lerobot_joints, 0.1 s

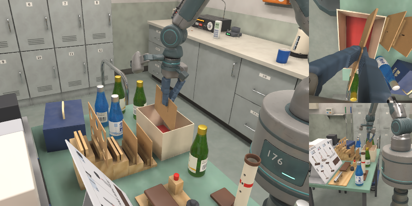R joints 57 32 117 4 28 45, 299 -405 194, 5 -1 -100, 96 -27 5, 2. Torso joints 240. Base. Camera 840 244 628, -53 -71 -46, -81 58 3
{"j1.pos": 57.3, "j2.pos": 32.3, "j3.pos": 117.4, "j4.pos": 3.9, "j5.pos": 28.0, "j6.pos": 44.9, "grip.pos": 2, "t1.pos": 239.6, "forward.pos": 0.0, "left.pos": 0.0, "turn_left.pos": 0.0}

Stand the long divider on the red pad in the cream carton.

{"j1.pos": 57.7, "j2.pos": 36.1, "j3.pos": 117.4, "j4.pos": 5.1, "j5.pos": 24.7, "j6.pos": 35.2, "grip.pos": 0, "t1.pos": 239.6, "forward.pos": 0.1, "left.pos": 0.0, "turn_left.pos": 0.0}
